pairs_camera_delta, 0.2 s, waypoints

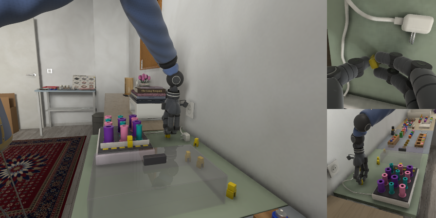R 26 114 849, -10 94 32, 35 33 -87, 6, tips 0 -31 176, 15 -2 167, -15 -4 167. Base. Camera 301, 4 -98 -18

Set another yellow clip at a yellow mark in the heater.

position x=+0 y=+0 z=+0 grip=-6 thumb thumb_x=+0 thumb_y=+5 thumb_z=-2 index index_x=+0 index_y=-7 index_z=-4 middle middle_x=+0 middle_y=+0 middle_z=+1 | base forward=+0 left=+0 turn_left=+0.0
